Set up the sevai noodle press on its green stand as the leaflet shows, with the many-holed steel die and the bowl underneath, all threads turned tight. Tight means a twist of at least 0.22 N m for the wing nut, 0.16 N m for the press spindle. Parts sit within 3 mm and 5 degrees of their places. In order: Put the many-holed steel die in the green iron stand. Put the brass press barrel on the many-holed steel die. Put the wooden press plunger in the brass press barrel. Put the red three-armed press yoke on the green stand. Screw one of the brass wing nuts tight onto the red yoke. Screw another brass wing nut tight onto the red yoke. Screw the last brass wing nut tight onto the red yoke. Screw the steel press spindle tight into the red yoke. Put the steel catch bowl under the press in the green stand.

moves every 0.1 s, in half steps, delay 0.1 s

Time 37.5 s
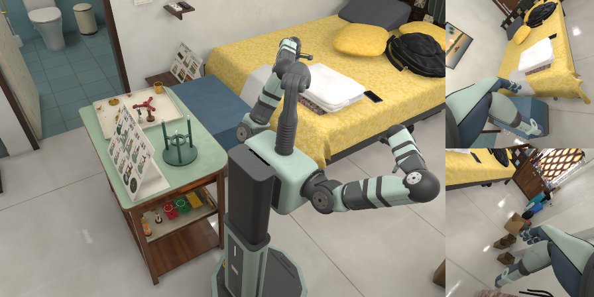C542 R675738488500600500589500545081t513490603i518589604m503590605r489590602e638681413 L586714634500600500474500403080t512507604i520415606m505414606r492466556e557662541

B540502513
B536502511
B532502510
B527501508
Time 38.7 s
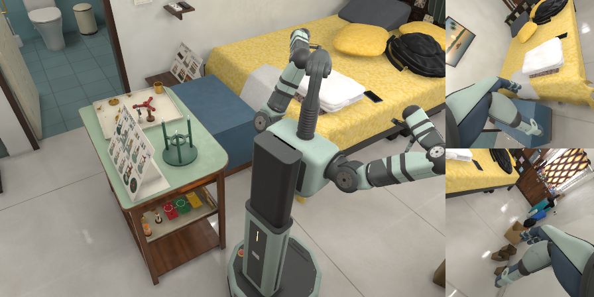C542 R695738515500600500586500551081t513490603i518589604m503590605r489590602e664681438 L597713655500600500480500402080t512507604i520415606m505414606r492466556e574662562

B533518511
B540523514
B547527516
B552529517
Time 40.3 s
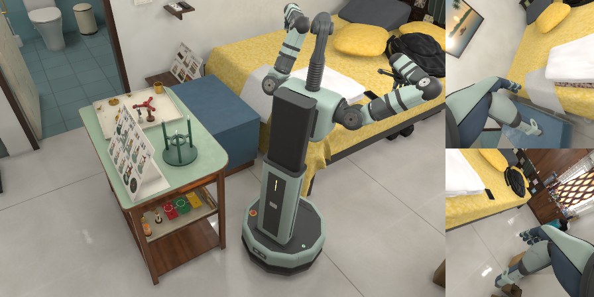C542 R713738618500600499576501565081t513490603i518589604m503590605r489590602e695681536 L592714740500600499497499400080t512507604i520415606m505414606r492466556e586662642

hold
hold
hold
hold
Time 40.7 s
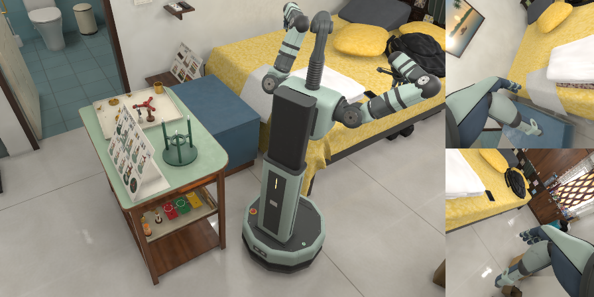C542 R713738620500600500576500565081t513490603i518589604m503590605r489590602e696681538 L592713741500600500498500400080t512507604i520415606m505414606r492466556e586662644

hold
hold
hold
hold
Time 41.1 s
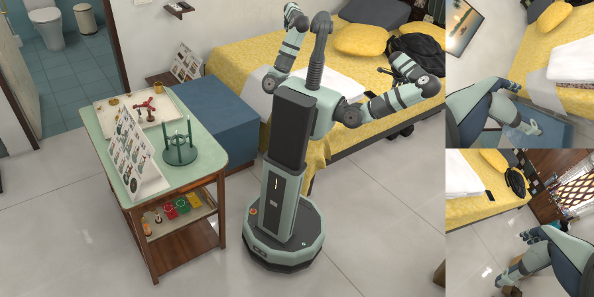C542 R713738620500600499576501565081t513490603i518589604m503590605r489590602e696681539 L592714742500600499498499400080t512507604i520415606m505414606r492466556e586662645

L492528489500504500500
L486562482500506500500
L480592473500508500500
L477604468500510500500
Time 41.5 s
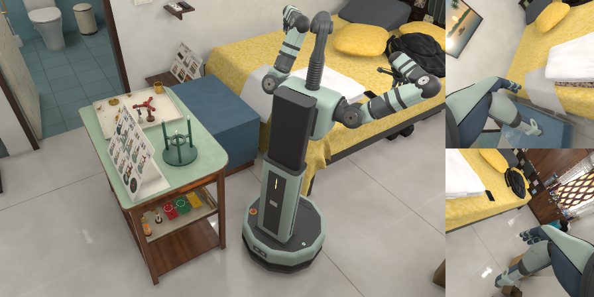C542 R713738620500600500576500565081t513490603i518589604m503590605r489590602e696681539 L591720740500600499495499400080t512507604i520415606m505414606r492466556e587662644

L476618464500512500500
L474624462500514500500
L474628462500514500500
L474628462500512498500
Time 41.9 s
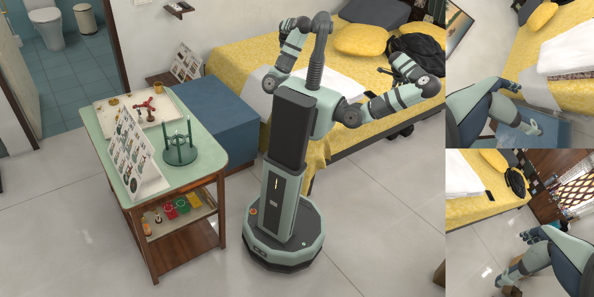C542 R713738620500600500576500565081t513490603i518589604m503590605r489590602e696681539 L587743733500600500487500401080t512507604i520415606m505414606r492466556e590664646

L474628462500512498500e503532567
L472626463502514500500e500542580
L474626462502514500500
L474624462500512500500
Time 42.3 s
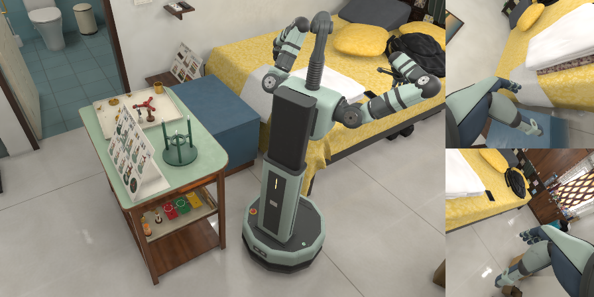C542 R713738620500600500576500565081t513490603i518589604m503590605r489590602e696681539 L582770726500600500477500403080t512507604i520415606m505414606r492466556e590670659

L477612466500510500500
L480598471500510500500
L485578477502508498500
L488556482502506498500
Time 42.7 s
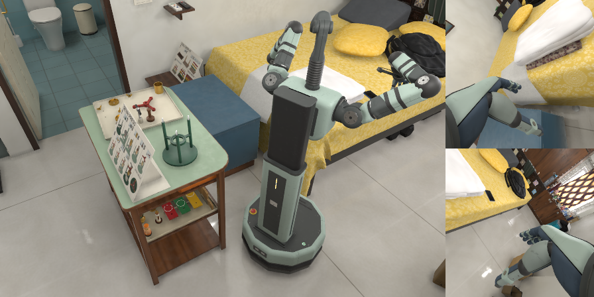C542 R713738620500600500576500565081t513490603i518589604m503590605r489590602e696681539 L577794719500600500469500405080t512507604i520415606m505414606r492466556e586683677

L494530489
hold
hold
hold
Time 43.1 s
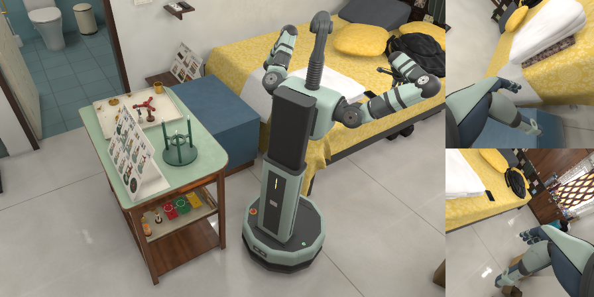C542 R713738620500600500576500565081t513490603i518589604m503590605r489590602e696681539 L575802717500600500467500406080t512507604i520415606m505414606r492466556e582690684

L498498498
hold
R498500498 L498500498
R500506498e501506504 L500506498e510510498
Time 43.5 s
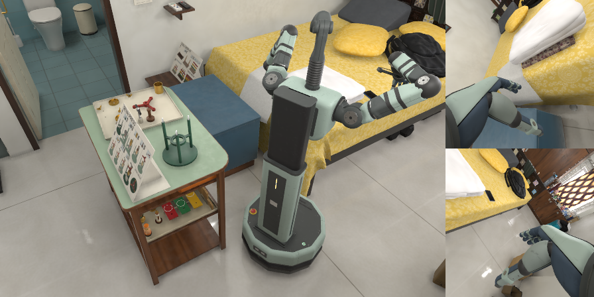C542 R713738620500600500576500565081t513490603i518589604m503590605r489590602e696681539 L575802717500600500467500406080t512507604i520415606m505414606r492466556e582689684

R500514498e501516504 L500514498e510518498
R500524498e501526504 L498522498e505524497
R498530498e500532502 L498530498e502530498
R498538498e500538502 L498538498e502538498
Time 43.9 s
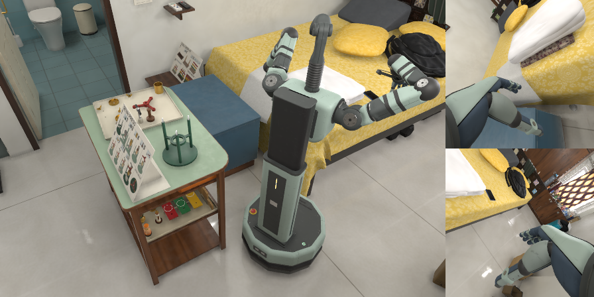C542 R713742620500600500576500565081t513490603i518589604m503590605r489590602e696683539 L575806716500600500467500406080t512507604i520415606m505414606r492466556e583693684

R498544498e501544504 L500544498e502546500
R500550498e503546504 L500550500e503552504
R500552498e503546504 L498552500e503552505
R498548498e503544504 L498550498e503550504
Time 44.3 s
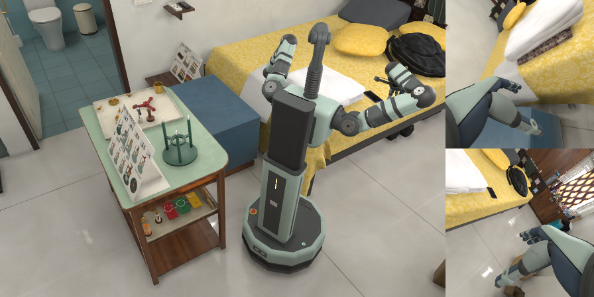C542 R713752620500600500576500565081t513490603i518589604m503590605r489590602e696692539 L575816717500600500467500406080t512507604i520415606m505414606r492466556e583702684

R498544498e501544504 L500544498e502544500
R498544498e501544504 L500544498e502544500
R500542498e500544502 L498540498e502542498
R498542498e500544502 L498542498e502544498
